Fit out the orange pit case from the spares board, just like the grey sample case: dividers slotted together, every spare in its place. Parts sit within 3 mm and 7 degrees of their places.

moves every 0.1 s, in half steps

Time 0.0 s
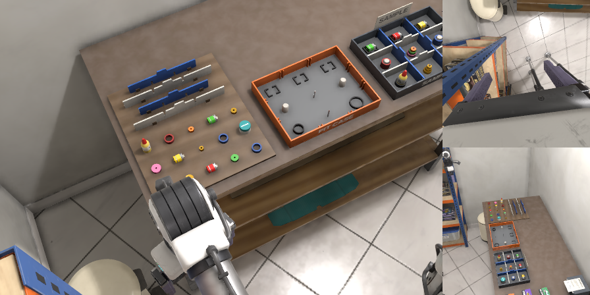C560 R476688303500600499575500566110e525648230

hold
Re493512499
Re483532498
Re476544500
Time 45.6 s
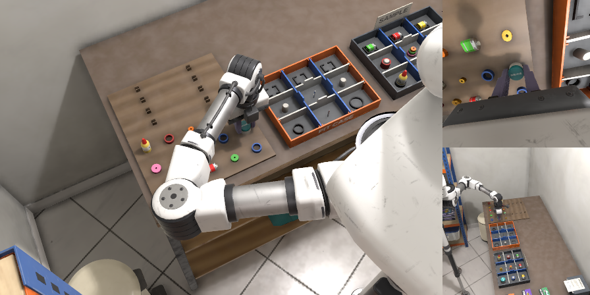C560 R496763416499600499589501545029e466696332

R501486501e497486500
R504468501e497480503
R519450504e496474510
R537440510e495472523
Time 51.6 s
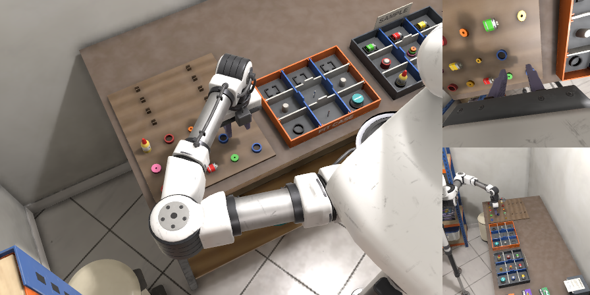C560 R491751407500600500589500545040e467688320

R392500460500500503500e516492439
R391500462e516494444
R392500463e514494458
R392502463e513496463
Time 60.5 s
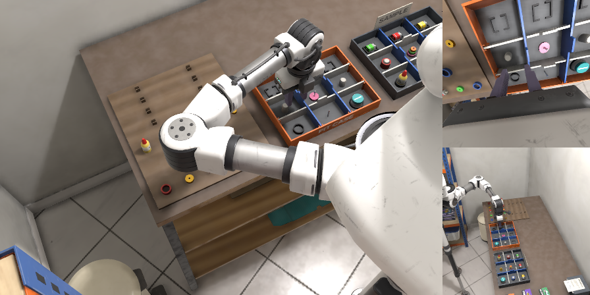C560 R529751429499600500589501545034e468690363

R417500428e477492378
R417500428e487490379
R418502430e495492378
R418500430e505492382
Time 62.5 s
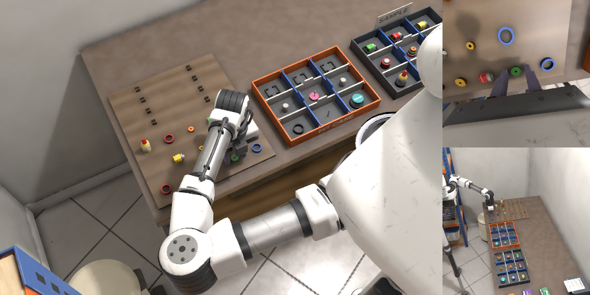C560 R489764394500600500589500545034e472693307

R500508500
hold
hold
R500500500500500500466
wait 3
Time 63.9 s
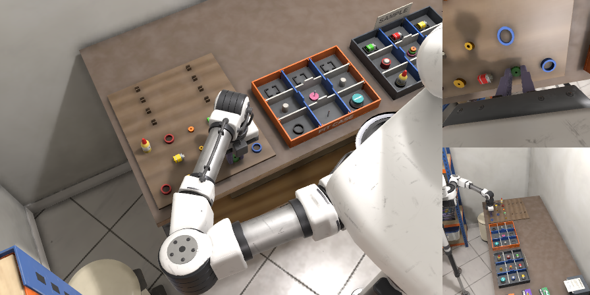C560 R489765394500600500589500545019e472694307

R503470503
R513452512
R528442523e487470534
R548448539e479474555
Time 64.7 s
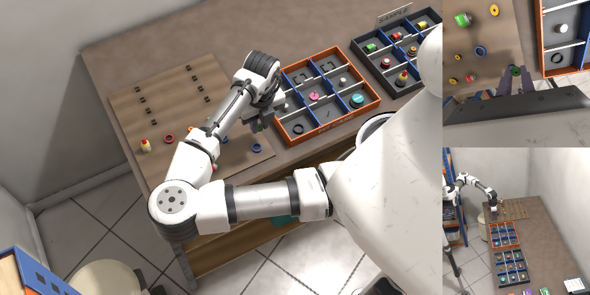C560 R507751410499600500589501545019e466688330

R586500575
R586500575e508506627
R585500573e518502625
R583500572e526506619
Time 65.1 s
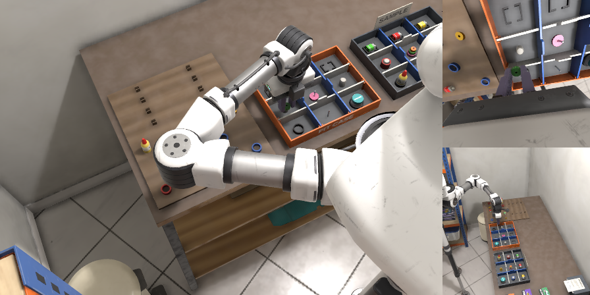C560 R525751426499600500589501545019e467690358

R582502570e533508612
R576510565e539506605
R567520557
R542526537
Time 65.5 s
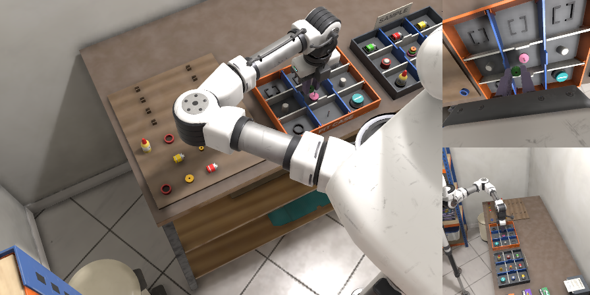C560 R539752438499600500589501545019e475692380

R519526518
R504516504
hold
hold
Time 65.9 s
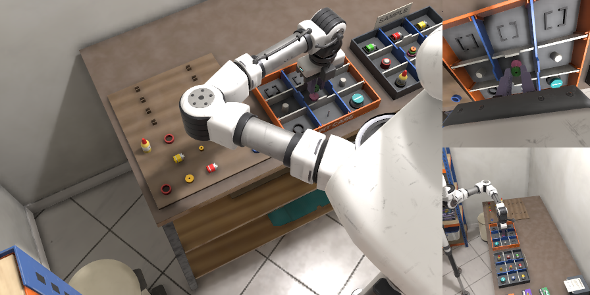C560 R544756442500600500589500545019e476694383

R500506500
R500512500
R500514500
R500516500
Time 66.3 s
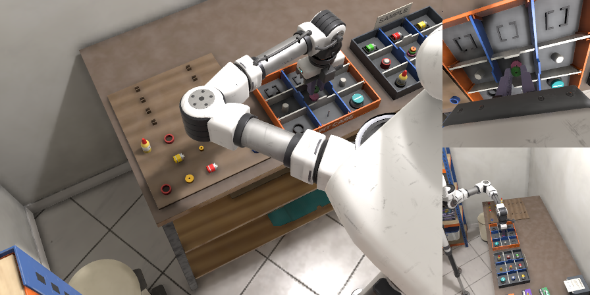C560 R544758442500600500589500545019e477695383

R500520500
R500524500
R500522500
R500518500
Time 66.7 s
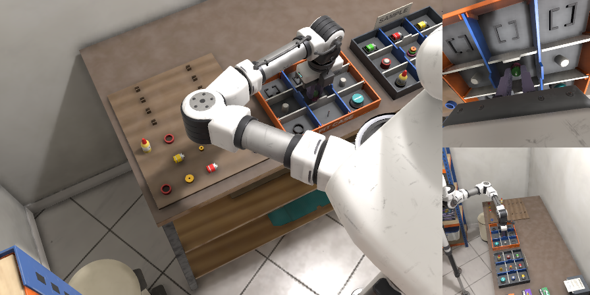C560 R543763442500600500589500545019e477697382

R500510500
R500504500
hold
hold
R500502500500500500510
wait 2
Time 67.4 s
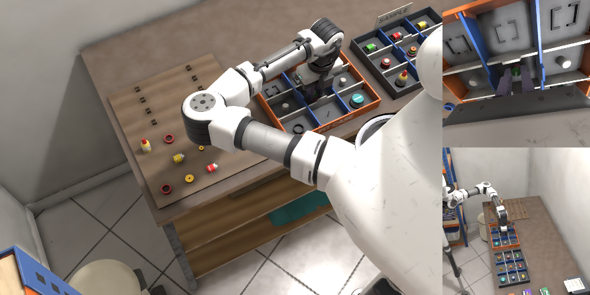C560 R543764442500600500589500545019e477698382

hold
hold
hold
R500492500
R500480500
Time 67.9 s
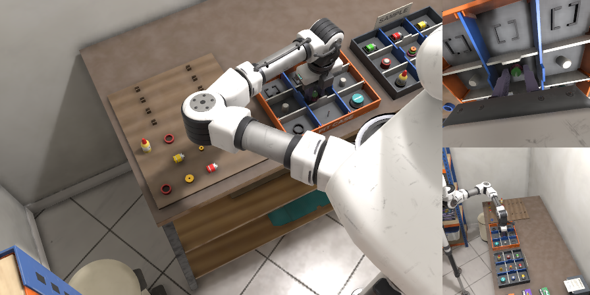C560 R544764442500600500589500545029e477698382

R497462500e497472500
R494446497
R473446491
R443462482
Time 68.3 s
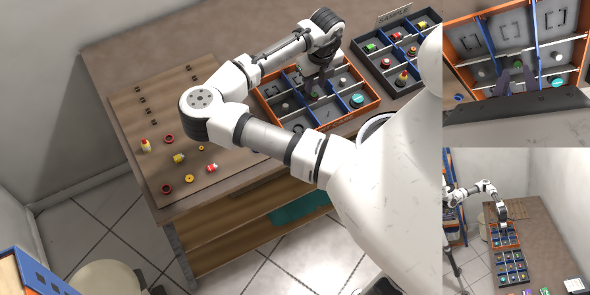C560 R541754441499600500589500545029e475692380

R417478478
R404490471e467488415
R397498470e470488409
R395500469e478494414
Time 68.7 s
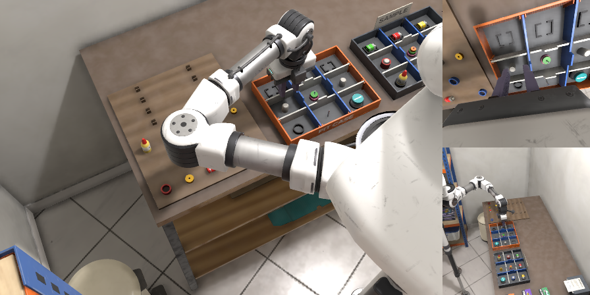C560 R525751436500600500589500545029e468690363

R395500469e483494416
R395500469e488494421
R395502469e491494421
R394500470e496494431
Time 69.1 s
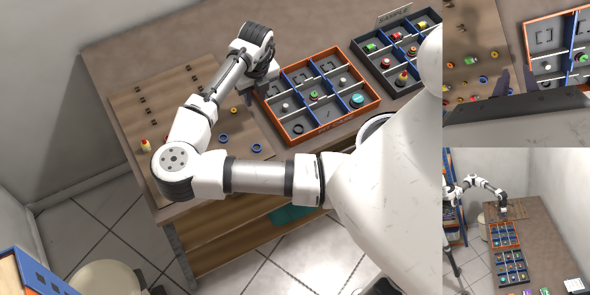C560 R503751429500600500589500545029e465689345

R394500470e499496439
R394500470499500501500e501494446
R395502469e502496450
R398506469e503496456
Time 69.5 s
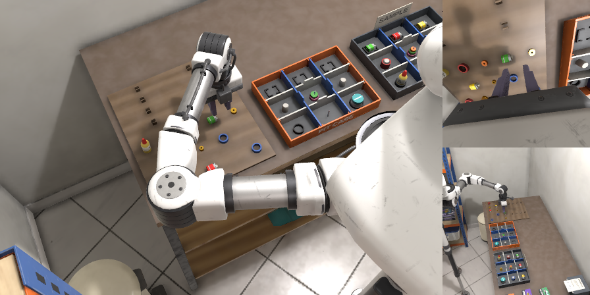C560 R478751422500600499589500545029e466688333

R408518472
R423534477
R446542485
R471538493
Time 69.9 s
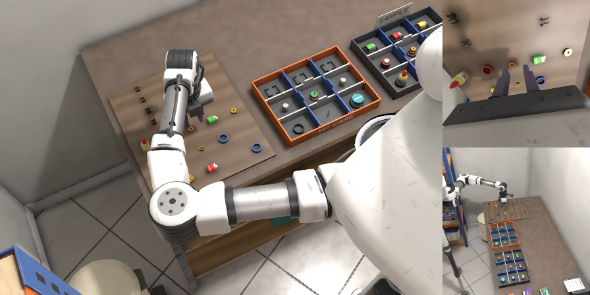C560 R461757416500600499589500545029e466691327

R490524496
R499512499
hold
hold
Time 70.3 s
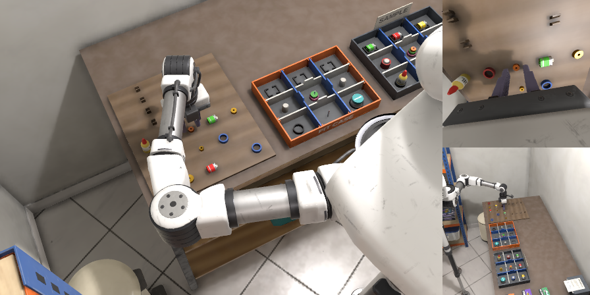C560 R460761416500600499589500545029e466693327

R500508503
R500518503
R500522500
R500520500
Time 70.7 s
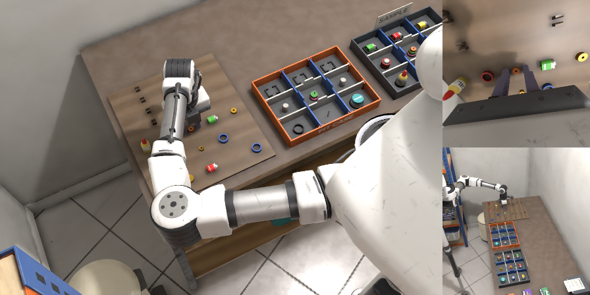C560 R460764416500600499589501545029e466695328

R500512500
hold
hold
R500500500500500500471
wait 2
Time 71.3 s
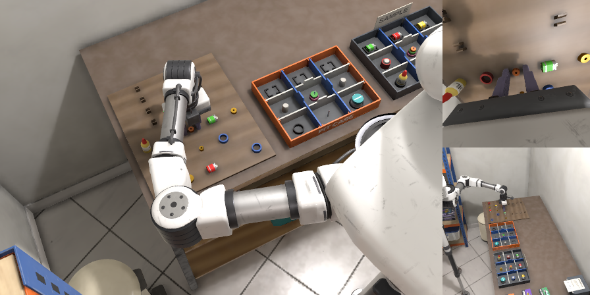C560 R460765416500600499589501545021e467695328

hold
hold
hold
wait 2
R503486500
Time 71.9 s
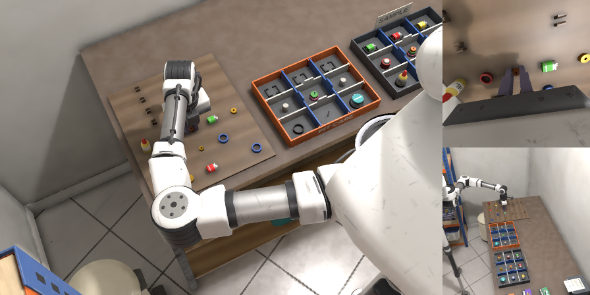C560 R460765416500600499589501545014e467695328

R506468500
R519450504
R536440511e496466510
R563448520e495466520
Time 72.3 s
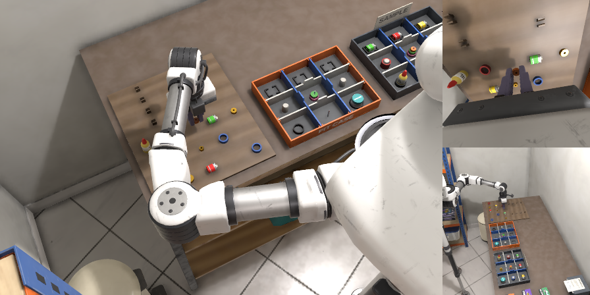C560 R465754418499600499589501545014e466691328

R585462526
R600482530
R607494531
R612500533e498502555
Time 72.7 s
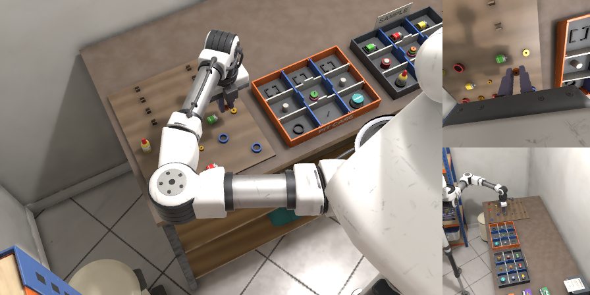C560 R487751424499600499589501545014e465689336

R612500533e501502566
R612500533e503502571
R612502533e506504576
R610500534
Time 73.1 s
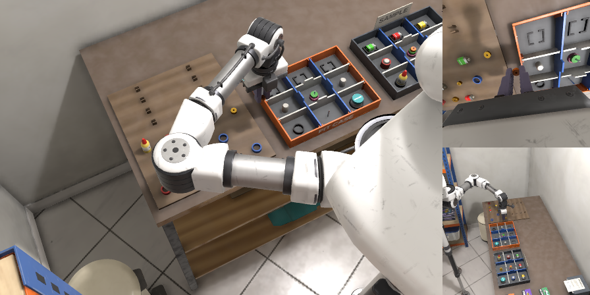C560 R510751432499600500589501545014e466689352

R612500533
R610500531
R607502531e530502594
R599510529
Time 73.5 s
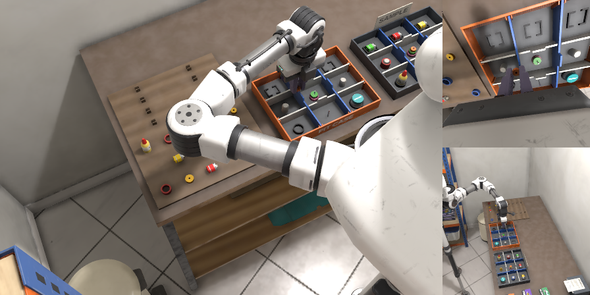C560 R533751439499600500589501545014e471691372

R586518525
R556524516
R527526509
R507518504
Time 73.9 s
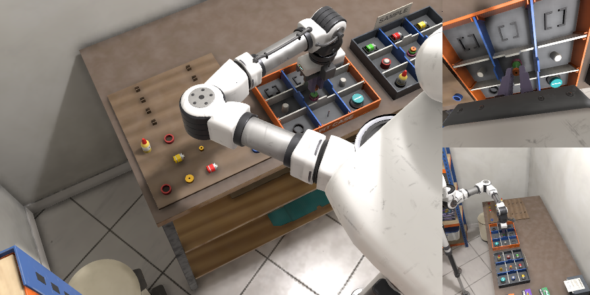C560 R543756442499600500589501545014e476694383

hold
hold
hold
R500506500
R501514499
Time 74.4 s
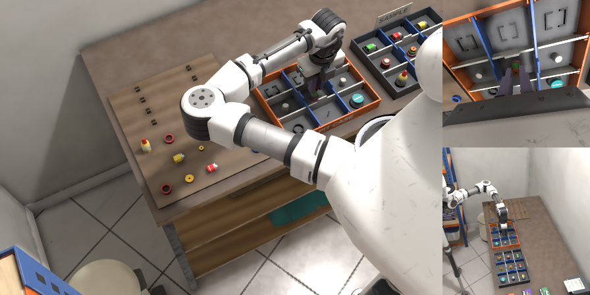C560 R543757442499600500589501545014e477694383

R501518499
R499518499
R499518499
R500518500
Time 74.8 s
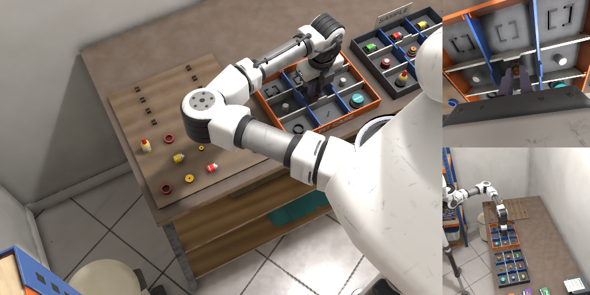C560 R543761442499600500589501545014e477697383

R500512500
hold
hold
R500502500500500500510
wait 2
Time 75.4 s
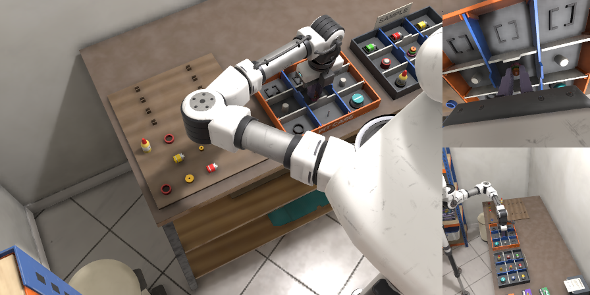C560 R543762442499600500589501545014e477697383

hold
hold
hold
R500492500
R500480500e499480501
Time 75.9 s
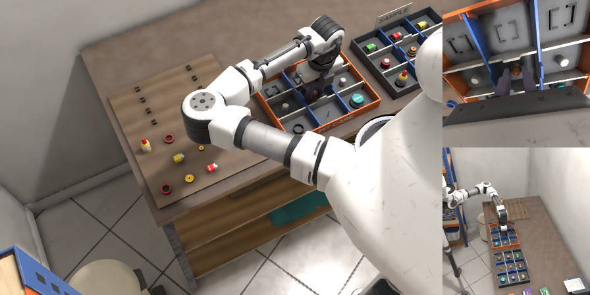C560 R543762442499600500589501545024e477697383

R493464496
R484450488
R465454473500500500512
R442468457
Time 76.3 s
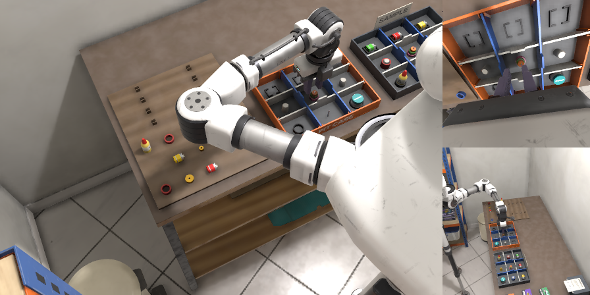C560 R541754440499600500589501545024e474692378

R423486445
R414496437e465490391
R411500434e470488382
R411500434e480492383
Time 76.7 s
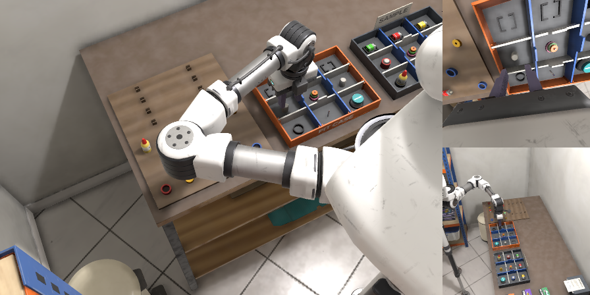C560 R525751428499600500589500545036e467690356

R411500434e488494383
R410500436e495494381
R411500434e504492384
R411500434e511490391
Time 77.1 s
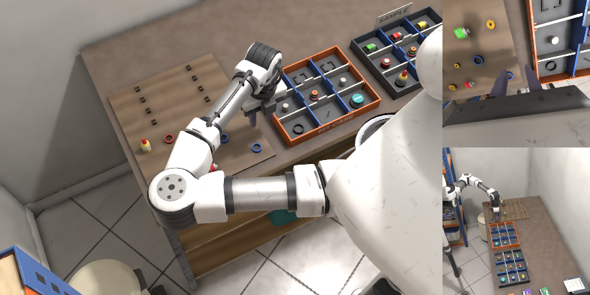C560 R504751412500600500589500545036e466689331

R410500436e517490396
R410500436e523496401
R410500436e526492410
R411502434e531492414
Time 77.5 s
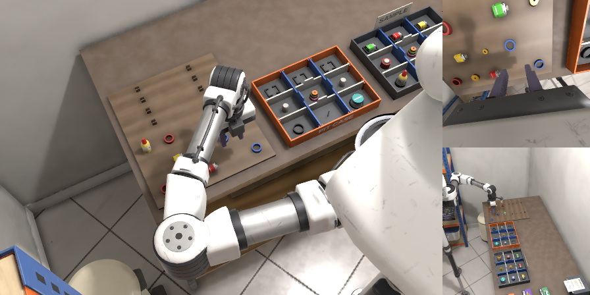C560 R485751398500600500589500545036e471687309

R411502437e531494422
R414506437e530494435
R420520442
R432532450
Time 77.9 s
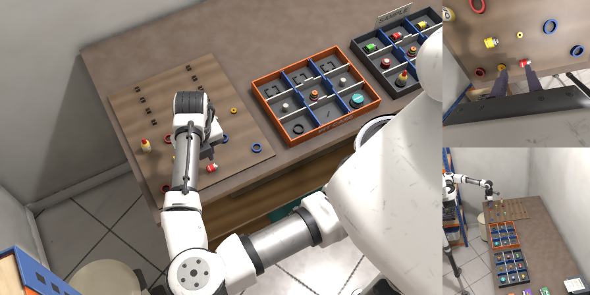C560 R467753384500600500589500545036e477687295

R452538466
R475538483
R491526495
R499514499
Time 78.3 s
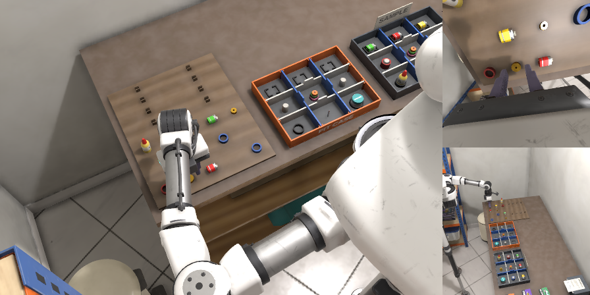C560 R460760379500600499589500545036e479691292

hold
hold
R501498501
hold
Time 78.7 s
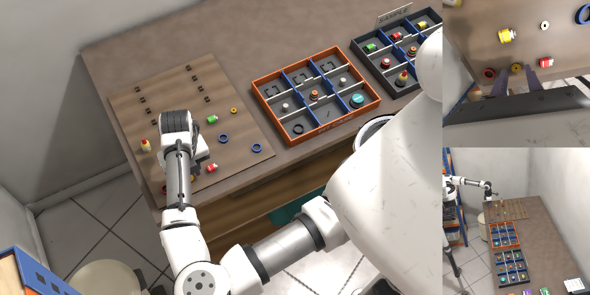C560 R460761379500600499589500545036e479691292

hold
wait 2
R501508499
R501516499
R501522499
